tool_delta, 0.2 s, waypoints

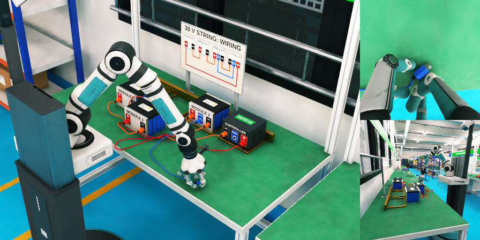R 85 1377 1633, 23 97 1, -8 3 -100, 29, tips 0 -29 144, -20 6 93, 12 16 147, -6 18 146, -26 -8 108. Base. Camera 1394, 0 54 84, 100 -1 0

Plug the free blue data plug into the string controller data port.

R501500504500501500505t500500500i500500500m500500500r489502499l500500500 B500500500
